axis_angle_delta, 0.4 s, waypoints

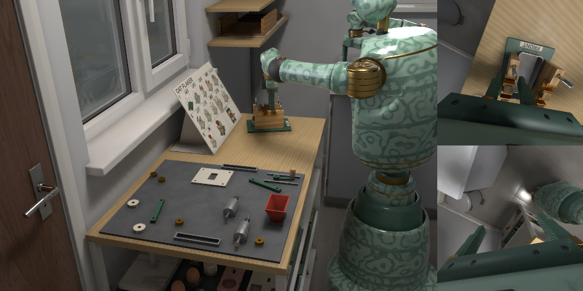R 324 -464 209, 1 0 -100, -86 50 0, 110. L 553 -52 91, -1 0 -100, -53 85 0, 34. Base. Camera -279 1610 772, 51 -75 -43, -84 -54 -5

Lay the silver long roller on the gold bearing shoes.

right position: 0.0 0.0 0.1; rotation: -0.63 0.05 0.78 0.4
left position: -0.4 1.1 2.5; rotation: 0.52 -0.04 0.86 0.9
base: 0.0 0.0 0.0
